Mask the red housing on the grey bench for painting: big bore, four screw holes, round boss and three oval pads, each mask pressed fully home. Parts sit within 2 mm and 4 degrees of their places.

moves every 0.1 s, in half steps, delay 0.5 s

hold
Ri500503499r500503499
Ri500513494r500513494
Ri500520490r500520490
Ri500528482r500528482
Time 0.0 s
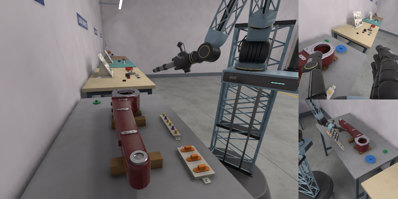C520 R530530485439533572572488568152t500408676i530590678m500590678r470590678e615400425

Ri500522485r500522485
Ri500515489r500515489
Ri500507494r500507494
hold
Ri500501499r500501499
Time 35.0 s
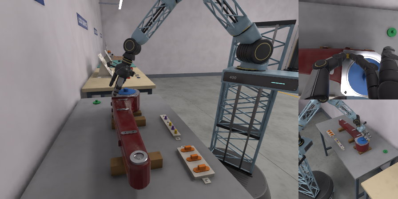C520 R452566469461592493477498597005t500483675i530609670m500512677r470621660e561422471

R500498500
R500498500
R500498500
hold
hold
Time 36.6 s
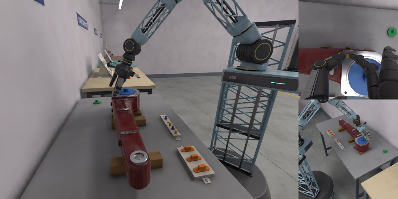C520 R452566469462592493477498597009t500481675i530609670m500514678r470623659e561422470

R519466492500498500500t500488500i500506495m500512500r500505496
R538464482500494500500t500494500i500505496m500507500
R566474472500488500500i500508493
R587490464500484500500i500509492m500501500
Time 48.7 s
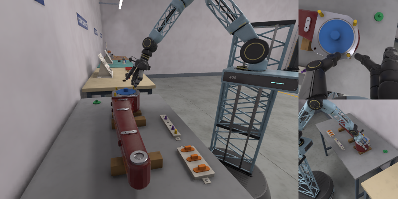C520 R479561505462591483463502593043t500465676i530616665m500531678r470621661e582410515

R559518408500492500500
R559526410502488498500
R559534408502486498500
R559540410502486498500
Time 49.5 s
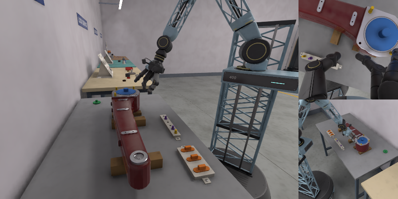C520 R504563467464591481450499587044t500465676i530624657m500532678r470624657e586402498

R557544412502488500500
R557544412502488498500
R556544416500490498500e468528430
R552542420500490500500e472528432
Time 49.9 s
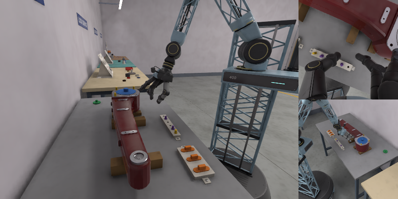C520 R516573449466592479443498582044t500465676i530624657m500532678r470624657e580405490

R549536427502492500500e475528439
R536526448502494500500e481520455
R522516468e487514472
R510508485e493506489
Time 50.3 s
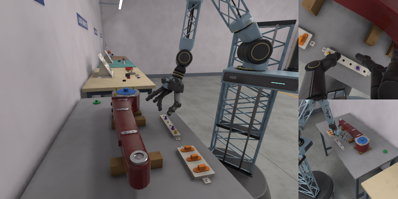C520 R528582431468592477437497577044t500465676i530624657m500532678r470624657e572411477

Re498502498
hold
hold
R502506502t500501500m500499500
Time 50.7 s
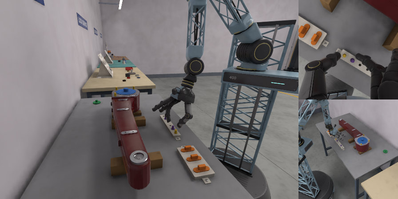C520 R537589417469592477433496574044t500465676i530624657m500532678r470624657e568415466

R505516505t500505500m500495500
R505526507
R505530507
R503528506t500504500m500496500
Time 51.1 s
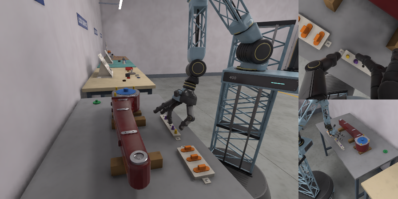C520 R537590416469592477433496574044t500465676i530624657m500532678r470624657e568416466

R502522504t500504500m500496500
R502514500t500504500m500496500
R500508500t500504500m500496500
Rt500504500m500496500
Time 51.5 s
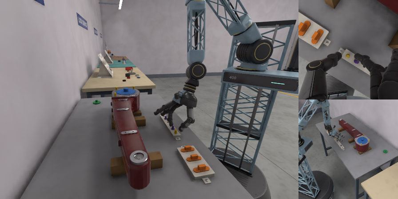C520 R538594417469592477433496574035t500469676i530624657m500528678r470624657e564420467

Rt500504500m500496500
Rt500504500m500496500
Rt500504500m500496500
Rt500504500m500496500
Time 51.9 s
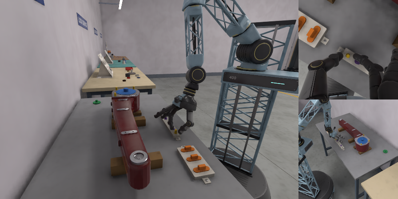C520 R539598418469592477433496574027t500474676i530624657m500524678r470624657e561423467

Rt500504500m500496500
Rt500504500m500496500
Rt500504500m500496500
Rt500504500m500495500
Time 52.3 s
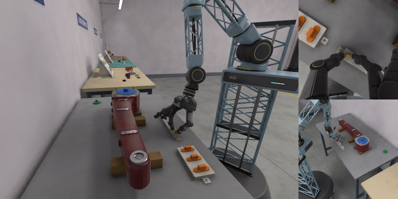C520 R539598418469592477433496574018t500478675i530624657m500519678r470624657e560423467

Rt500503499m500495498
Rt500511495i500495504m500482491r500496504
Rt500519491i500493506m500470484r500493506
R500498500t500522489i500493506m500467482r500493506
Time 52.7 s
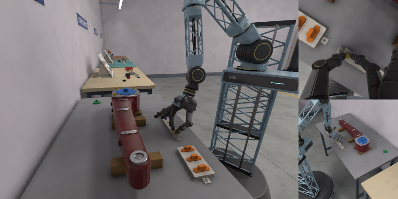C520 R539598418469592477433496574009t500482676i530624657m500515678r470624657e560423467

R502488500i500492506r500492506
R500474500i500492506r500492506
R493462507500502500500i500492506r500492506
R483454520500506500500i500492505r500492505
R462452546500516500500i500492505r500492505
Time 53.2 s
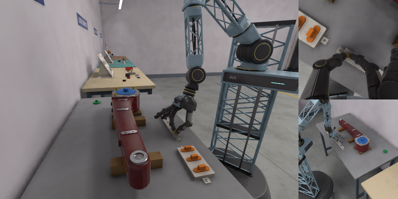C520 R539598418469592477433496574005t500484675i530620661m500512677r470620661e561423467

R442454567500524500500i500492505r500492505
R432454576500528500500i500492505r500492505
R432454578500528500500r500493504
R434452577500528500500
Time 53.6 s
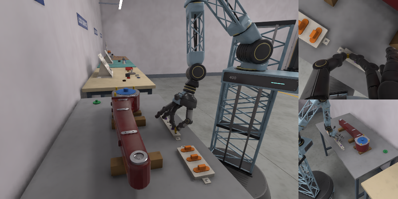C520 R538592419469592477434496575005t500484675i530611668m500512677r470611668e567416469

R434454579502528500500
R432454578502528500500
R433454574502528500500
R437456571502530500500r500498500
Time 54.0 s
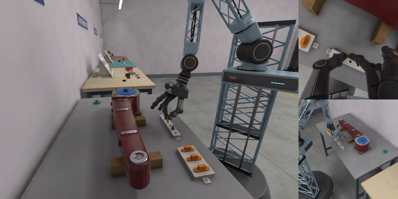C520 R526582433465592482447497585005t500484675i530601674m500512677r470602674e576408475

R442462566502532500500
R449466558502532500500r500498501
R453470555502528500500r500498501
R449472556502520500500
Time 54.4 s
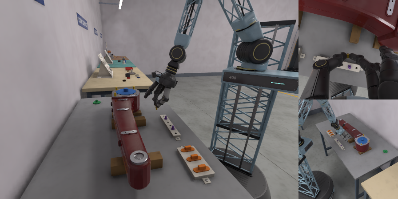C520 R512572450463592490466497594005t500484675i530599675m500512677r470599675e583403473

R446474560502512500500
R458484551502508500500
R474494533502506500500
R488500513
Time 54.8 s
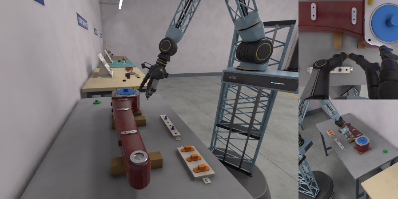C520 R500564463462592498488497599005t500484675i530599675m500512677r470596676e586402463

hold
hold
hold
R492502501500500502500
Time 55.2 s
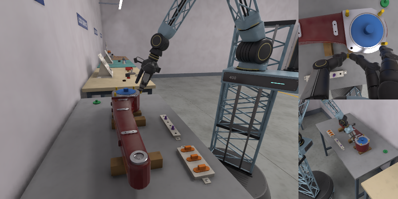C520 R490560475462593502497497600005t500484675i530599675m500512677r470595676e584404461

R481506504498500502500
R477508505496500500500
R479508504496500500500
R488508501
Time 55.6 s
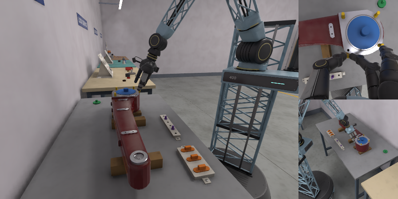C520 R489560476462592503498496600005t500484675i530599675m500512677r470595676e584404460

R498506502
R500506500
R500504500
R500506500
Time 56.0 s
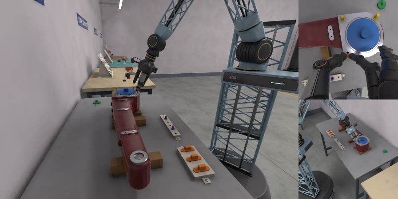C520 R485561476462592501498498600005t500484675i530599675m500512677r470595676e581406463

R502506500
R502508500
R500510500
hold
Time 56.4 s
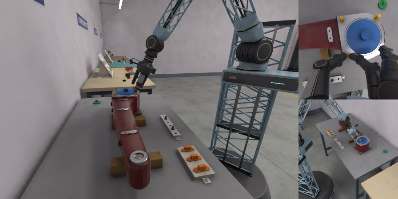C520 R484562476461592501498498600005t500484675i530599675m500512677r470595676e579406464

R500504500
hold
hold
R500506500
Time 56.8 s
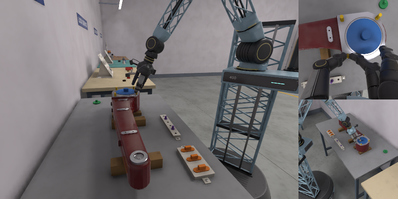C520 R485564476461592500498499600005t500484675i530599675m500512677r470595676e578407465

R500512500
R500514500
R500516500
R500516500
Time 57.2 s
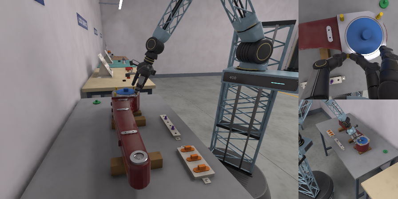C520 R484564476461592500498499600005t500484675i530599675m500512677r470595676e578407465

R500516500
hold
hold
R500506500
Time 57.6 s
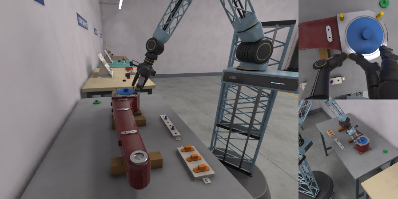C520 R484566476461592500498499600005t500484675i530599675m500512677r470595676e577408466

R500500500
R500498500
R500496500
hold
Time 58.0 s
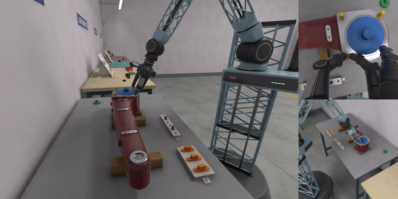C520 R484566476461592501498499600005t500485674i530599675m500513677r470595676e577408466

hold
R500500500t500516493m500475488
Rt500506498m500491497
Rt500499500m500500501
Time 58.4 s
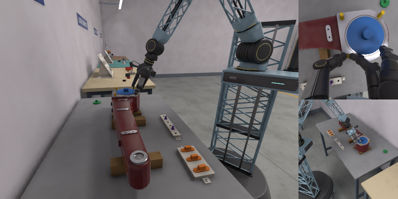C520 R484566476461592500498499600005t500484675i530599675m500512677r470595676e577408465

Rm500501500
R500502500t500499499
Rm500500499
R500500500t500498499m500502499
R500496500t500493500i500508495m500508499r500510495
R500486500t500487501i500514491m500514500r500519490
R498474502t500486501i500519487m500514501r500520488
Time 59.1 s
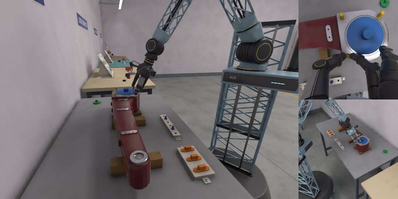C520 R484566476461592501498498600009t500482675i530599675m500515678r470595676e577408465

R482464512500502500500t500486501i500516489m500513501r500516489
R461460525500504502500i500513490m500509501
R435472540500504502500
R419486555502504502500i500503497r500506495
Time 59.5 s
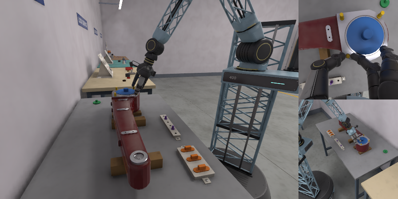C520 R484565476461592500498499600021t500477675i530605672m500521677r470603672e578407465

R410494560502506502500i500504496
R408494557500506504500r500506495
R410496558500506504500
R410500560502506504500
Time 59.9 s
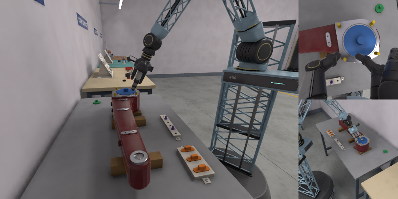C520 R477558481461592501500499600047t500464676i530622660m500534678r470615665e578408463

R410510558501506506500r500505496
R413520554501506506500r500505496
R417534554499506506500r500505496
R419546551499508506500r500505496
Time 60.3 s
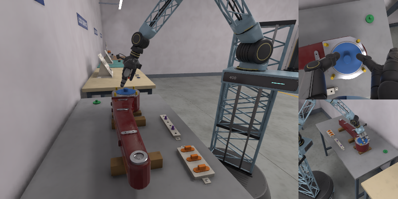C520 R457556494460591503504498600048t500463676i530621660m500535678r470617664e567417465

R423556551501508506500
R426560547501506506500
R428564546501506506500r500502498
R428566548501506506500
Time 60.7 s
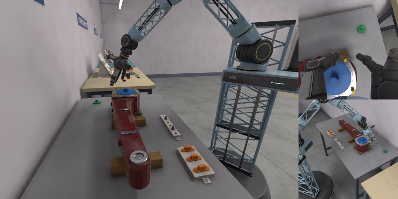C520 R439561506458590505508498600049t500463676i530621660m500535678r470622660e555430469

R428566548499506506500
R430564546499506506500
R436560543501506506500
R441552537501506506500
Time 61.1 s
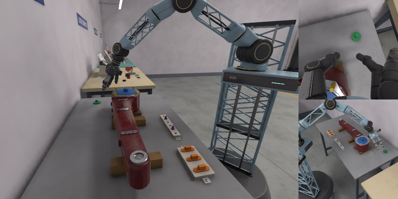C520 R423573516456589508513498599049t500463676i530621660m500535678r470623659e543448474

R458538527
R474524517500502504500
R489508509
hold
